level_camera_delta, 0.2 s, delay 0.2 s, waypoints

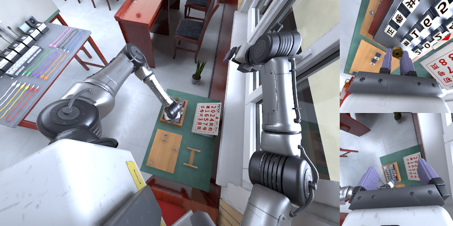R 286 358 372, 5 82 57, 91 19 -36, 94. L 14 771 262, 0 100 0, 98 0 20, 22. Base. Head 57 68. Camera 876, 0 93 37, 100 0 0

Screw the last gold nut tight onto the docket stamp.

R500499500500500500500 L496500500500537500488 B500500500 E498500
